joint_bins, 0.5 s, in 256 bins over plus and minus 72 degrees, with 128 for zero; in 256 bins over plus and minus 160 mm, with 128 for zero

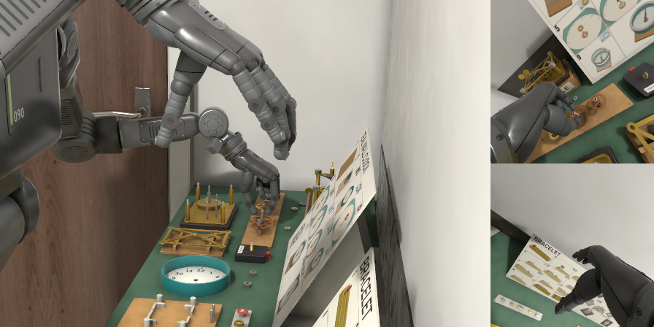R joints 77 69 -37 109 -104 99 -149, 429 -371 434, 0 0 -100, 100 0 0, 96, tips 15 -12 123, 21 106 124, 4 106 125, -13 107 122, -28 104 102. L joints -13 41 22 98 52 -59 -12, 382 497 47, 5 0 -100, -100 0 -5, 8, tips 15 -30 124, 16 -62 125, 6 -44 75, -10 -40 66, -22 -39 60. Torso joints 387. Base. Camera 540 -1077 621, -12 95 -28, 99 13 2

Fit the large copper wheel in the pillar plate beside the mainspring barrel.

128 128 128 128 128 128 128 255 128 128 128 128 128 128 128 128 128 128 128 128 128 128 128 128 128 127 127 128 129 128 3 128 124 128 128 132 128 128 128 128 128 128 128 128 128 128 128 128 128 128
